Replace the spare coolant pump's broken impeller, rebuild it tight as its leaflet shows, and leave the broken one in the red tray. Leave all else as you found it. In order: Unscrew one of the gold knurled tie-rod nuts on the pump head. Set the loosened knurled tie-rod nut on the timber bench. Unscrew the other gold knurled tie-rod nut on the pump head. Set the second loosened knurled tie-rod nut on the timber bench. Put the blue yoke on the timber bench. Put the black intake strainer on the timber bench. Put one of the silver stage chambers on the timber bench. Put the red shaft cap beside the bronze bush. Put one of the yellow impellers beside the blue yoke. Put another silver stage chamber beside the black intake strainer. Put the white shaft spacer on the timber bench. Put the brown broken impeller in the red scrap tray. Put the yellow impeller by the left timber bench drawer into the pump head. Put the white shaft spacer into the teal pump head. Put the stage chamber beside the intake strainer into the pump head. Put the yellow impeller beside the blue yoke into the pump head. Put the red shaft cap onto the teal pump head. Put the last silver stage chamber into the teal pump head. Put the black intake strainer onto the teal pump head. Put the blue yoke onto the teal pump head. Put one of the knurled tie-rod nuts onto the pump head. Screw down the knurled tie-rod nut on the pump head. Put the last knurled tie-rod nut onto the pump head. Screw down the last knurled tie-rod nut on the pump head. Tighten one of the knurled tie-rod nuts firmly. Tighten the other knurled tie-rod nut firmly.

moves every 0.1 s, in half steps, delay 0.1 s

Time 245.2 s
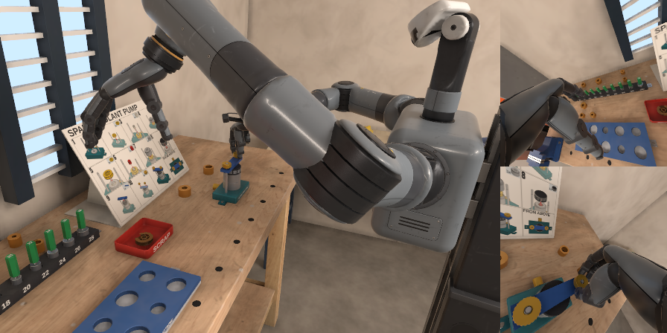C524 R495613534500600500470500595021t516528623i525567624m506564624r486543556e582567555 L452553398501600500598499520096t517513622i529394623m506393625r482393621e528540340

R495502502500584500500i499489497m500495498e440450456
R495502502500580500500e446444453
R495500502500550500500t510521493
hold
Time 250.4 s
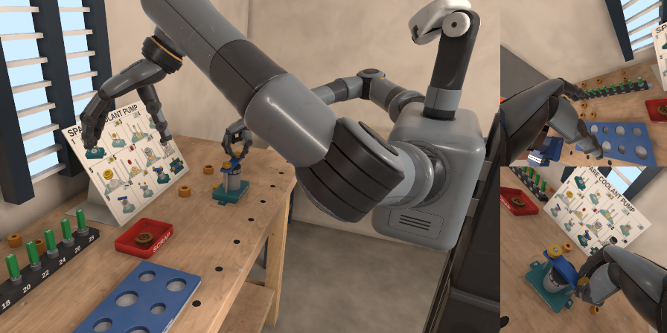C524 R494614533501600500400501506017t518530623i525560624m506568625r487542557e604557563 L452553397501600500598499520096t517513622i529394623m506393625r482393621e529539340

R501500514502528501500
R506500519t498518493m500480492 L504496509
hold
Rt498515495i500497499m500484494
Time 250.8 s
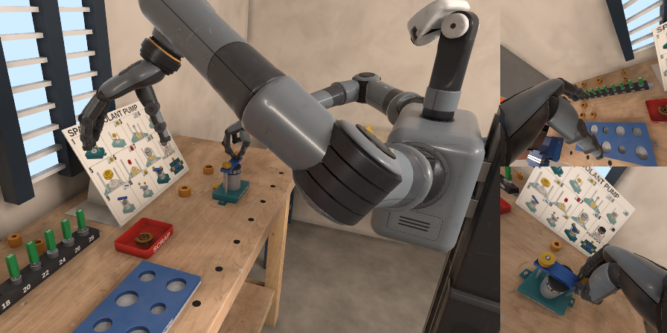C524 R494614532499600500405499532010t521534622i524556622m506567625r486543556e601560563 L452553397501600500598499520096t517513622i529394623m506393625r482393621e528539340

Rt499506498i500499500m500494498
R508498518t500499500i500501500m500501500
Ri500501500m500501500
R507496517t499498500i500501500m500501500
R506476514t499498500i500500499m500501500
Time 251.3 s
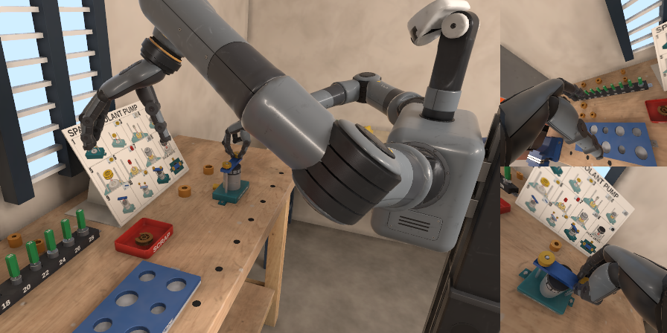C524 R494614532499600500405500533015t523533622i525559624m506569625r486543556e602560563 L451553397501600500598499520096t517513622i529394623m506393625r482393621e528539340

R505452512t498495500i500503499m500504499r500500501 L504498502
R506426506t496487500i501512499m500509499r500499505
R508410493t496482501i502520501m500514499
R516408479t497480501i502521501m500516500r500499505 L501500494
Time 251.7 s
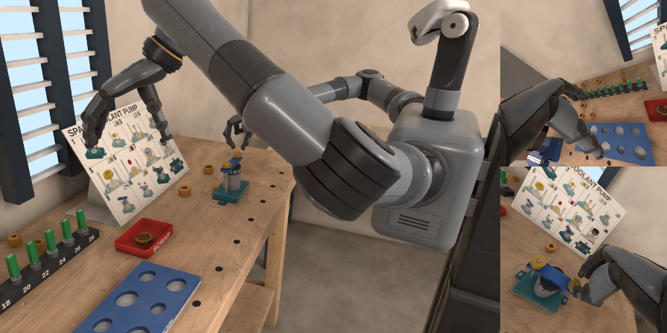C524 R495604535500600500406500534027t521526623i525565623m506574625r487542558e603557563 L452553399501600500598499519096t517513622i529394623m506393625r482393621e528539340

R530418466t498481501i502519501m500517500r500499505 L499500493
R551446452t499486500i501514500m500512500r500499505
R565474446m500505500e534474500
R561492453i500504500m500501500
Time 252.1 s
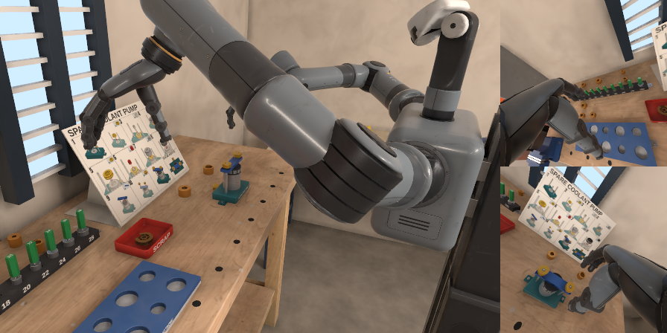C524 R501588527500600500406500534074t517502624i528591625m506594625r487541565e606550562 L452553397501600500598499520096t517513622i529394623m506393625r482393621e529539340

R547498466t500498500 L501500503
R526502482
R508502493 L498502504
L498500504
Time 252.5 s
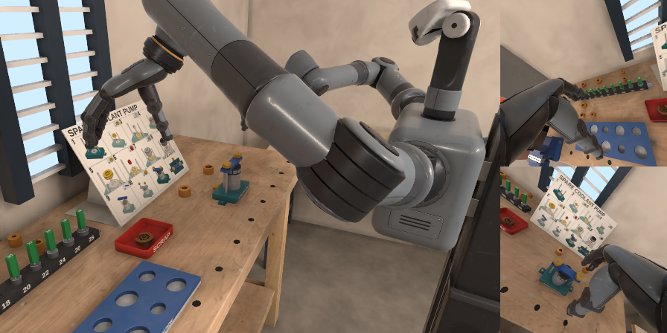C524 R512586520499600500406499534080t517498624i528595625m506595625r487540566e611547562 L452553398501600500598499520096t517513622i529394623m506393625r482393621e529539340

hold
hold
hold
hold
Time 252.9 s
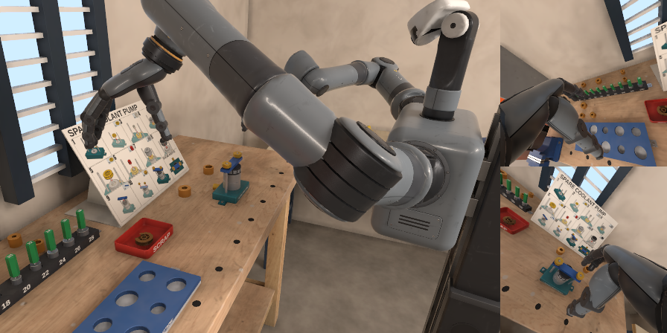C524 R512587520500600500406500534080t517498624i528595625m506595625r487541566e611547562 L452553398501600500598499520096t517513622i529394623m506393625r482393621e528539340

R500498500
hold
hold
R501500498
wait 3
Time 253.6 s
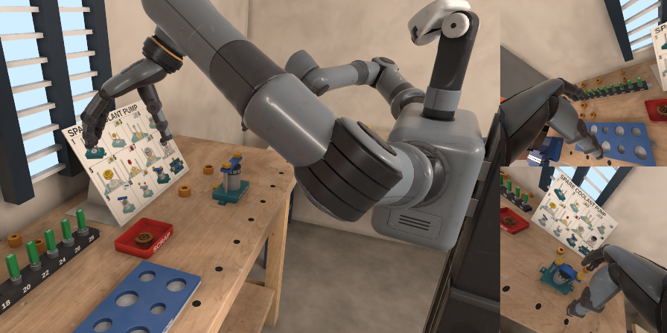C524 R512586519500600500406500533080t517498624i528595625m506595625r487541566e611547562 L452553398501600500598499520096t517513622i529394623m506393625r482393621e528539340

hold
hold
hold
hold
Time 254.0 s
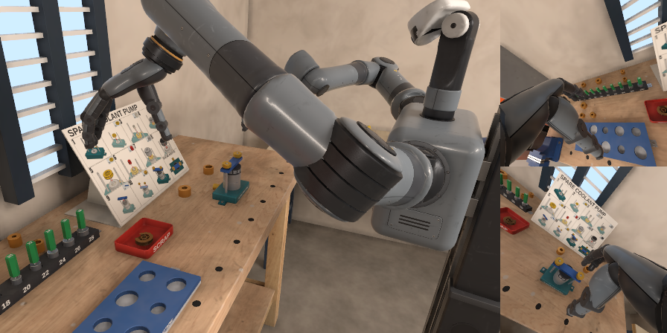C524 R512586519500600500406500534080t517498624i528595625m506595625r487541566e611547562 L452553398501600500598499520096t517513622i529394623m506393625r482393621e528539340

hold
hold
hold
hold
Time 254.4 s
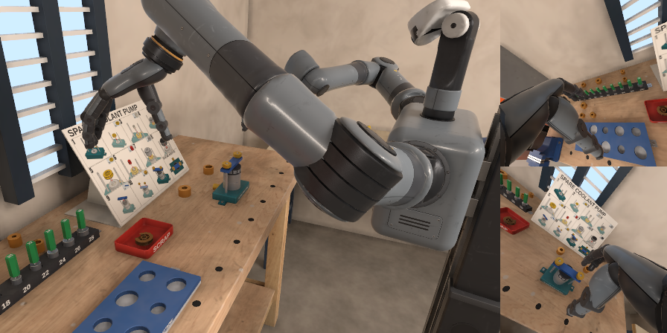C524 R512586519500600500406500534080t517498624i528595625m506595625r487541566e611547562 L452553398501600500598499520096t517513622i529394623m506393625r482393621e528539340

done
